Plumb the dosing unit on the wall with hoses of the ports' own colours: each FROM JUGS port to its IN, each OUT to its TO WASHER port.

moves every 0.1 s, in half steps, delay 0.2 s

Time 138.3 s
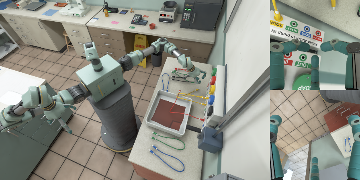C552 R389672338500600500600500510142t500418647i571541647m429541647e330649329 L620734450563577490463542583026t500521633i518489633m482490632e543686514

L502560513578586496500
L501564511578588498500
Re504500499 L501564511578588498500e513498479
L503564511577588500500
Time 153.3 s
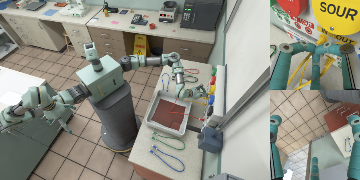C552 R389672338500600500600500510142t500418647i571541647m429541647e330650329 L616730412589539524540458419001t500508631i508499635m492498635e558687466

L497498503m491492500
Lt500501500i504498501m493494501
Lm495496501
hold
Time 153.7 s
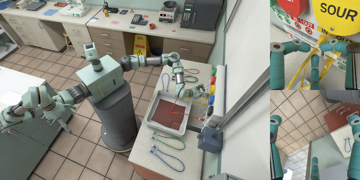C552 R389672338500600500600500510142t500418647i571541647m429541647e330650329 L616729412589539524540458419024t500521633i517490632m483490632e558687466

L502498501
L502498501m498500500
L502498501m499501500
L500498500
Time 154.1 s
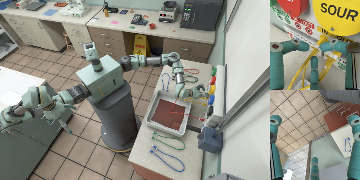C552 R389672338500600500600500510142t500418647i571541647m429541647e330650329 L616729412589539524540458419029t500521633i519489633m480487632e558687466

L498496499m500502501
L494494498m501502501
L486486498
L476478495m502502500
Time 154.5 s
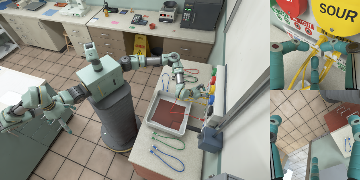C552 R389672338500600500600500510142t500418647i571541647m429541647e330650329 L616729412589539524540458418028t500521633i519489633m479488632e558687465

L466468496
L457458498
L446448499m501502500
L444444500
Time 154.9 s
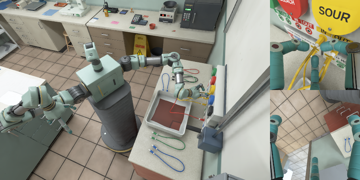C552 R389672338500600500600500510142t500418647i571541647m429541647e330650329 L614727411589539524540459418027t500521633i519489633m481489633e558687465

L448448501m501501500
L460458501m500499500
hold
L489488503
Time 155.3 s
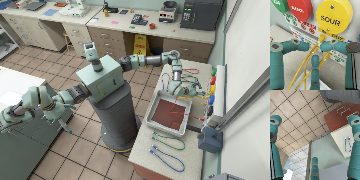C552 R389672338500600500600500510142t500418647i571541647m429541647e330650329 L606720411589539524540458418026t500521633i519489633m482491633e558683466

L495496503
hold
hold
L495504509493496502500
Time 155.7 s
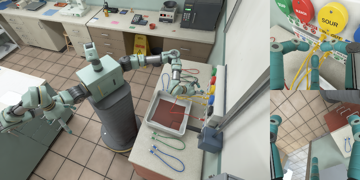C552 R389672338500600500600500510142t500418647i571541647m429541647e330650329 L602716411589539524540458419026t500521633i519489633m482490633e558681465

L491512518482490503500
L482526534467478505500
L473538548452466507500
L466544565437452509500
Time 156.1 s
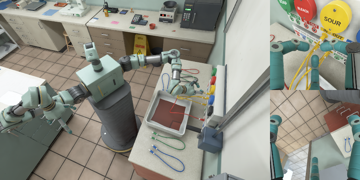C552 R389672338500600500600500510142t500418647i571541647m429541647e330650329 L602718412588541525543455422026t500521633i519489633m482490633e558681466

L460546578425442507500
L456540587421434508500
L452532594421428508500
L449524596423422507500
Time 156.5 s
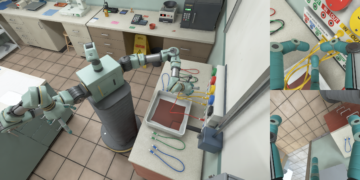C552 R389672338500600500600500510142t500418647i571541647m429541647e330650329 L596725422579554530561435455026t500521633i519489633m482490633e558681472

L449524596427416506500
L454532587432412505500
L460544578438410505500
L466562565443408504500
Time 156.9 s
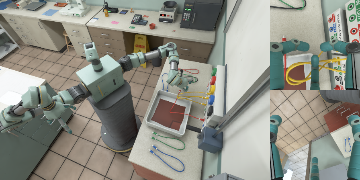C552 R389672338500600500600500510142t500418647i571541647m429541647e330650329 L588731437563570534570430513026t500521633i519489633m482490633e555679485

L474578555449408504500
L479586542458416502500
L485588531466428503500
L489578522475446501500
